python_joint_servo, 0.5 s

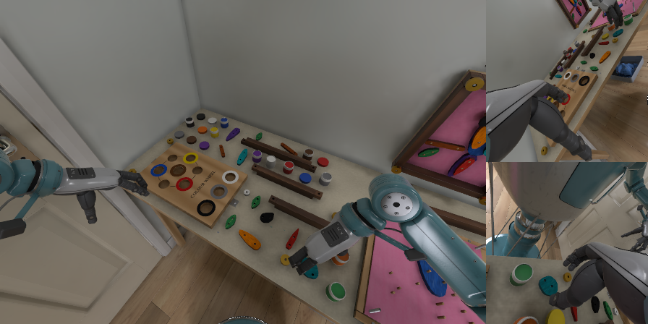R joints 19 40 -24 129 77 -95 -56, 297 -164 64, -1 -1 -100, -32 95 -1, 61, tips 15 9 125, 24 85 126, 6 85 125. L joints 42 86 -45 128 87 -46 -12, 399 289 140, 0 0 -100, -64 77 0, 96, tips 15 12 123, 23 -106 124, 6 -106 125. Torso joints 262. Base. Head 0 49. Camera 164 0 554, 66 0 -75, 0 -100 0
right.servo_j([0.324, 0.698, -0.412, 2.250, 1.350, -1.654, -0.978])
right.gripper.move(0.061)
right.move_thumb(0.015, 0.009, 0.125)
right.move_index(0.024, 0.085, 0.126)
right.move_middle(0.006, 0.085, 0.125)
left.servo_j([0.738, 1.500, -0.791, 2.239, 1.511, -0.801, -0.202])
left.gripper.move(0.096)
left.move_thumb(0.015, 0.012, 0.123)
left.move_index(0.023, -0.106, 0.124)
left.move_middle(0.006, -0.106, 0.125)
torso.move(0.262)
base.move(0.000, 0.000, 0.000)
head.move(0.000, 0.849)

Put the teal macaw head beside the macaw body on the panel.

right.servo_j([0.279, 0.698, -0.423, 2.220, 1.315, -1.606, -1.043])
right.gripper.move(0.055)
right.move_thumb(0.015, 0.011, 0.124)
right.move_index(0.024, 0.081, 0.125)
right.move_middle(0.006, 0.080, 0.125)
left.servo_j([0.737, 1.500, -0.791, 2.238, 1.511, -0.800, -0.203])
head.move(-0.001, 0.849)
